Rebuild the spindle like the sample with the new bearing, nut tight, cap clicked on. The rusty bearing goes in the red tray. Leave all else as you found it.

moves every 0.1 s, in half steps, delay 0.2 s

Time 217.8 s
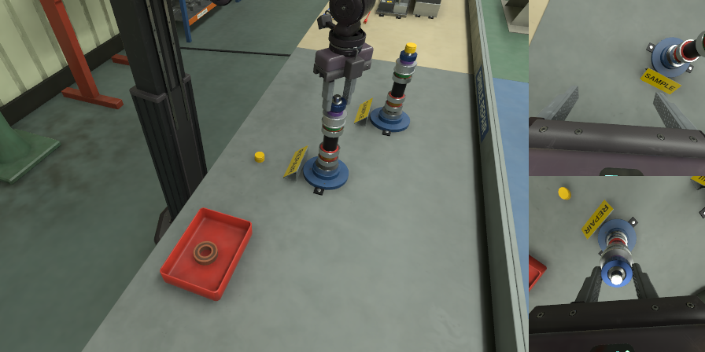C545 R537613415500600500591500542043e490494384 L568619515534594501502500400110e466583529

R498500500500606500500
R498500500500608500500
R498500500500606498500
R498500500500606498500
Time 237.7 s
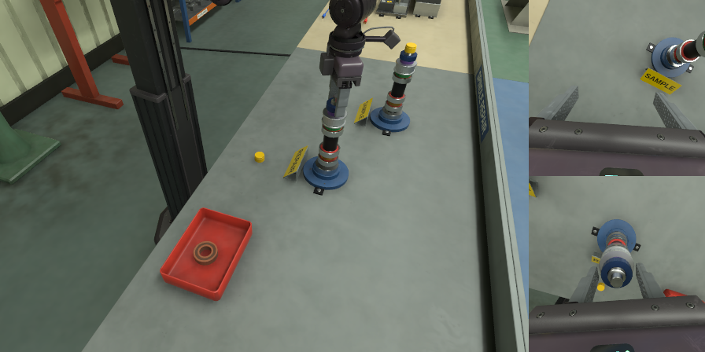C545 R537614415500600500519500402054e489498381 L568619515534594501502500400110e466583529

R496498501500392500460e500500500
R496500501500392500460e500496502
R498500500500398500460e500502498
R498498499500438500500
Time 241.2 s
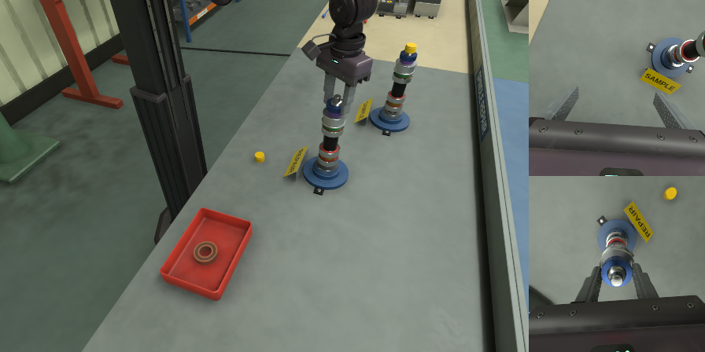C545 R537614416500600500435500576043e483519373 L568619515534594501502500400110e466583529

hold
R496498499500526500500
R496498499500550500500e502494501
R496498499500560500500
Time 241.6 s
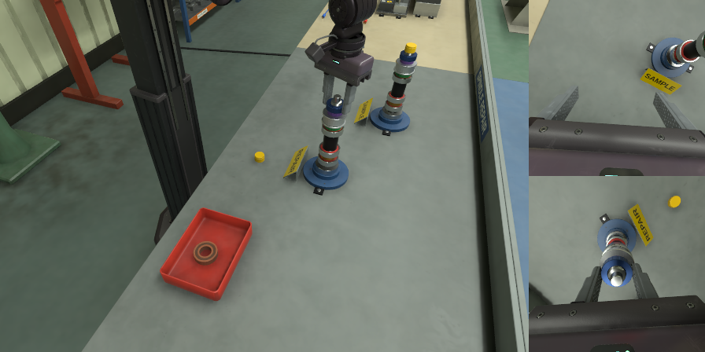C545 R537614416500600500434500575043e483519373 L568619515534594501502500400110e466583529

R496498499500560500500e503504503
R496498499500560500500e502494501
R496498499500562500518e502492501
R498498499500562500500
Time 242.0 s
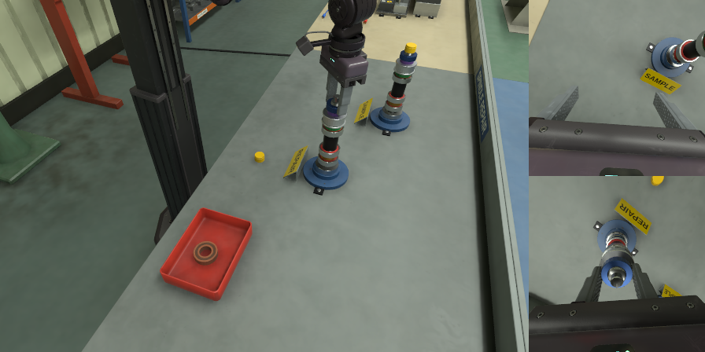C545 R537614415500600500472500596042e483519373 L568619514534594501502500400110e466583529

R498498499500558500500
R498498499500538498500
hold
R496500501500504500500
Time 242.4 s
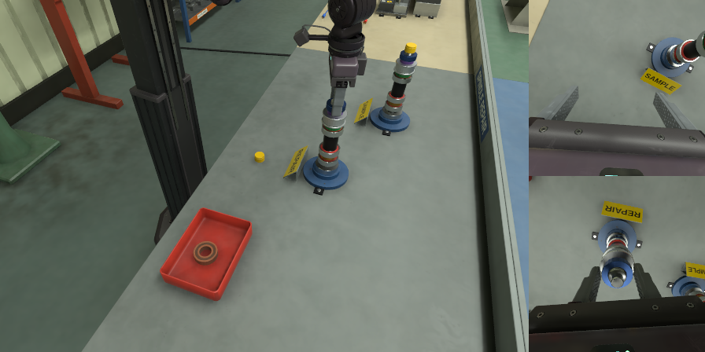C545 R537614415500600500513500599055e483520372 L568619515534594501502500400110e466583529

hold
hold
hold
hold
R474498503500494500500
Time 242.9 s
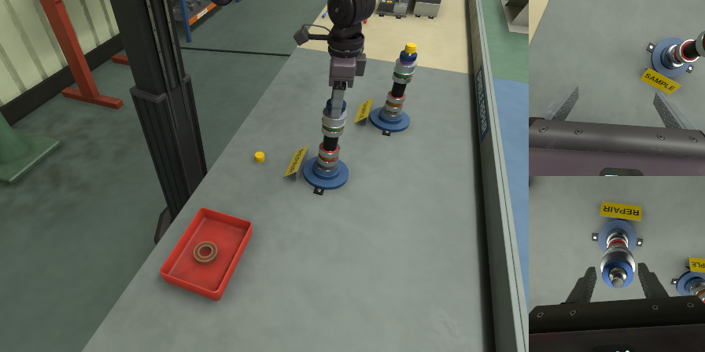C545 R536614415500600500516500599060e482520372 L568619515534594501502500400110e466583529

R450498507500490500500
R426510511500486500500e473502474
R411524514500482500487e468510473
R416542517502478500500e472520480
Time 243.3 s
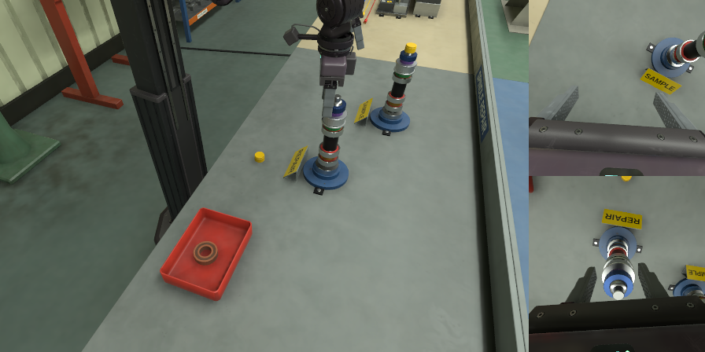C545 R530614416500600500511500599060e480520370 L568619515534594501502500400110e466583529

R427558521500474500500
R438572524500474500500
R445580526500476500500
R445584526500478500500
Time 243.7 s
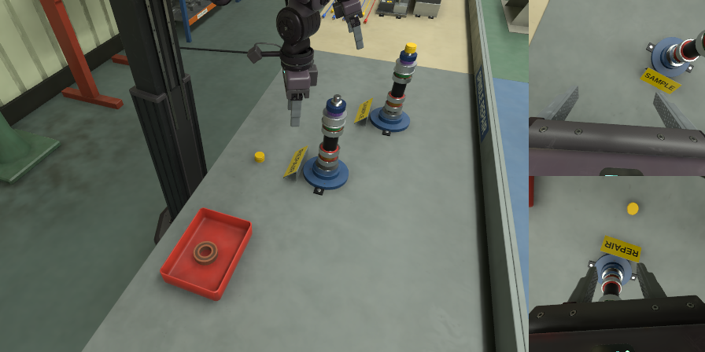C545 R512625420500600500493500600049e474524366 L568619514534594501502500400110e466583529

R445584526500480500500e500542516
R445582526500480500500
R448576524500480500500
R459560519500484500500
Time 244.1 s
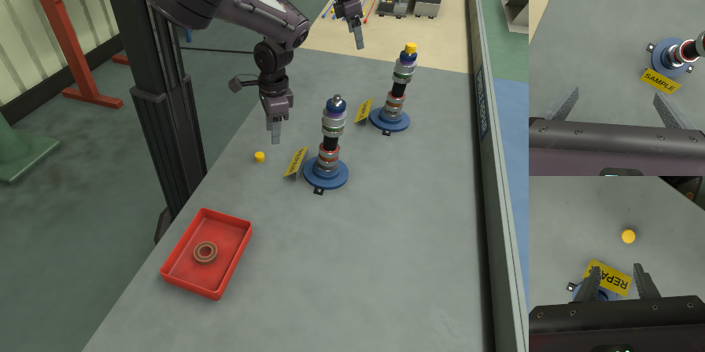C545 R500644426500600500477500597047e473535368 L568619514534594501502500400110e466583529

R472540513502490500500
R485520506502494500500
R494504501500498500500
hold
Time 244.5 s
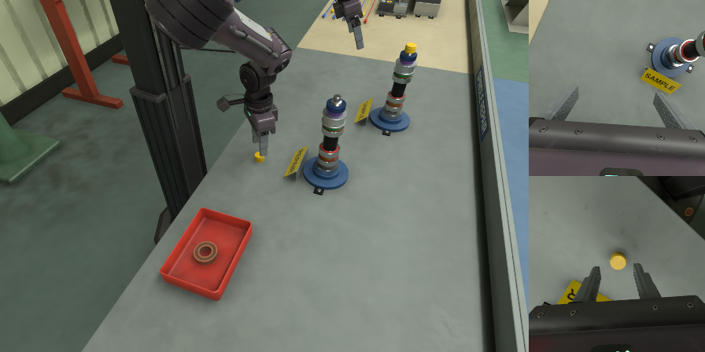C545 R493656430500600500466500594047e472543372 L568619515534594501502500400110e466583529

hold
R498520500
R498542500e504518516
R498542500e504518517
